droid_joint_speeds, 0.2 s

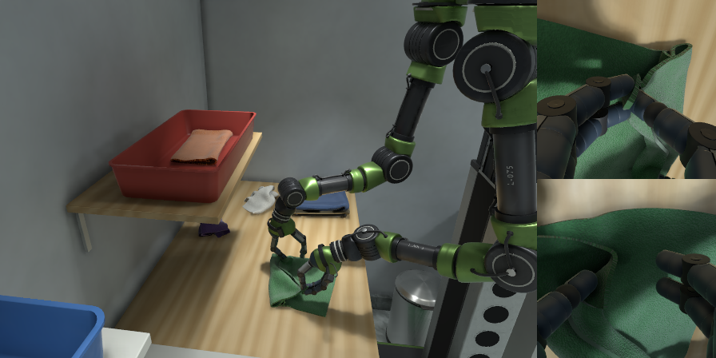R joints -22 5 81 -6 -67 -160, 451 -65 49, -35 -1 -94, -94 -6 35, 45, tips 0 -32 146, 12 30 147, -12 30 147. L joints -38 -25 100 -68 -38 -98, 396 104 62, 42 1 -91, 91 3 42, 0, tips 0 8 145, 12 -3 147, -12 -3 146. Torso joints 732. Base. Camera 392 937 806, 13 -89 -43, -99 -14 0

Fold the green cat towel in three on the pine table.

[0.00, 0.01, -0.03, 0.00, 0.01, 0.00, 0.69, 0.000, 0.026, -0.001, 0.000, -0.027, -0.001, 0.000, -0.027, -0.001, 0.00, 0.00, 0.00, 0.00, 0.00, 0.00, 1.00, 0.000, 0.000, 0.000, 0.000, 0.000, 0.000, 0.000, 0.000, 0.000, 0.000, 0.000, 0.000, 0.00]
